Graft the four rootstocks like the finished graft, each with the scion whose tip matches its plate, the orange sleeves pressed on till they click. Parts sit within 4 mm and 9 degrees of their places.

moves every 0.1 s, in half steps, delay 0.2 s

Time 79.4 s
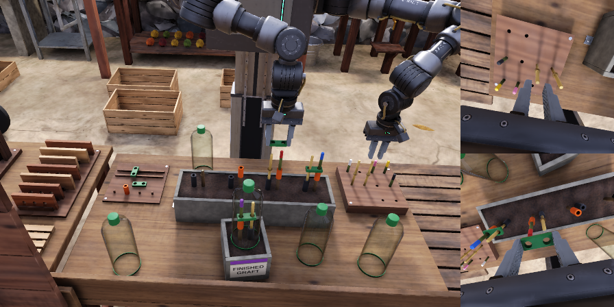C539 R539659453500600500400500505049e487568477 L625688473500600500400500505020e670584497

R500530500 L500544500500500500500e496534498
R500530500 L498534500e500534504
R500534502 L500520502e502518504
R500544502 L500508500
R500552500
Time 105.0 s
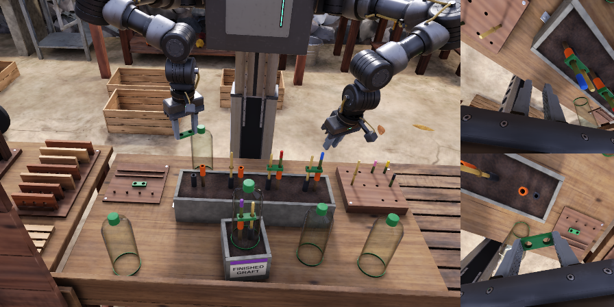C539 R475660470500600500412500453049e424565484 L587670466485595528411499454020e648576475

R588464463500538500500e590462477 L600532507510478506500
R588470461500536500500 L592536509510480506500
R582480465500534500500 L570538509508484504500
R572492469498530498500 L546538506506488504500
R552508476498524498500 L520530504504492502500
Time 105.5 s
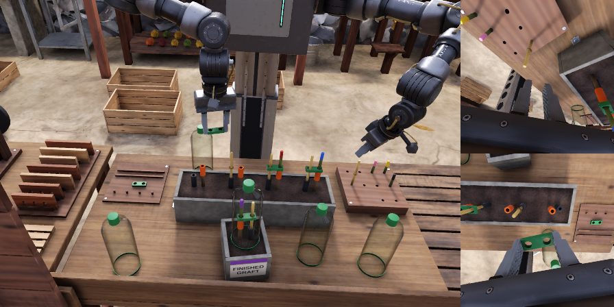C539 R498651460500600501401500486049e447558478 L614679469473590533422500438020e663582489

R536520484500518500500 L504522506502494500500
R518524492500512500500
R506518496500508500500
R500508500 L500500500
hold
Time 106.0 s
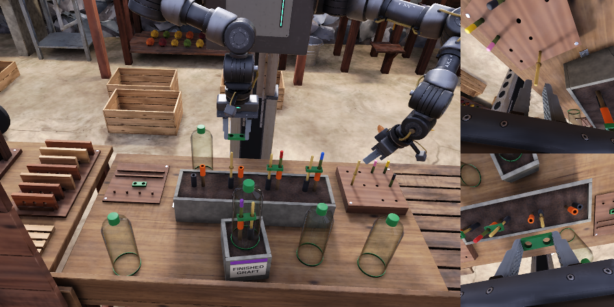C539 R509654455500600500400500504049e456563476 L618685470470589534425500433020e664585490

hold
R500500500
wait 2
R500500504
R500500506
hold
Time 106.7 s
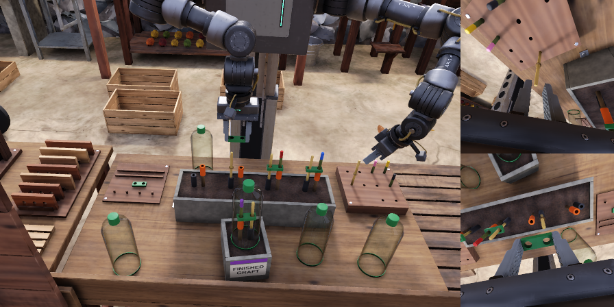C539 R509655455500600501400500505049e456563476 L618685470470589534425500433020e664586490

hold
hold
R500510496500502500500 L496508504
R500522494 L492518510
R500532494 L488530516
R500532496498500500500 L486538516
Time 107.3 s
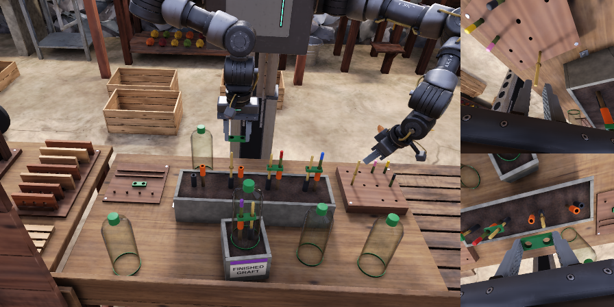C539 R509656455500600501400500506049e457565475 L617686470470589534425500433020e664587490

R500532498 L486540516
R500530500 L486538516e492516496
R500532502 L488530512
R500534500 L492520508
R500544500 L496510504
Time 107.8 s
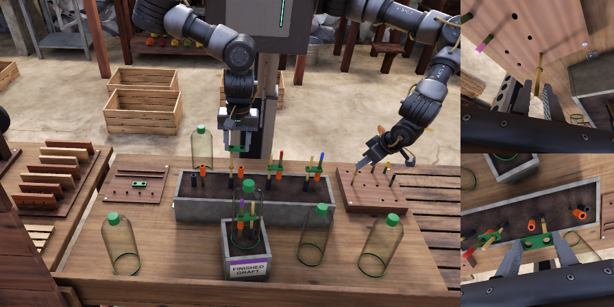C539 R510665454500600500400500506049e458571474 L614696474470589534425500433020e662592488

R500552500500498500500
R500550500
R498542500
R498532502e504516498
R500522500
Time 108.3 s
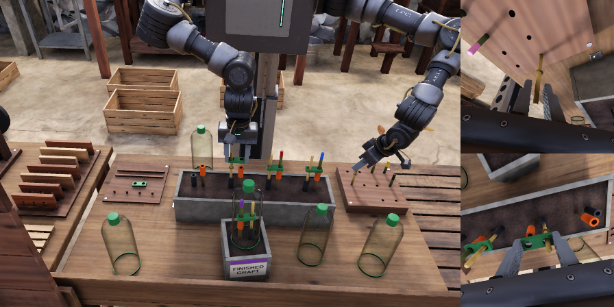C539 R510677454500600500400500505049e459580474 L613698475470589534425500433020e662593488

R500510500
hold
hold
R500500500500500500513 L500500500500500500487
hold
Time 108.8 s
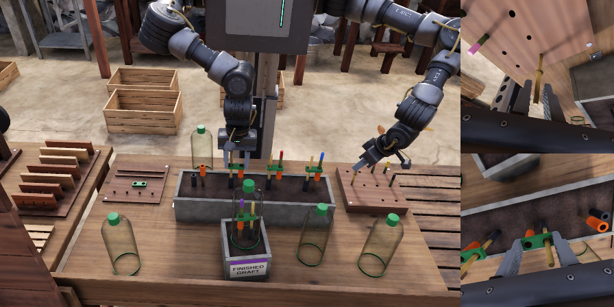C539 R509681454500600500400500505049e460581474 L613698475470589534425500433020e662593488

hold
hold
hold
hold
R500498502 L500498500500500500497
R500488502 L500488500
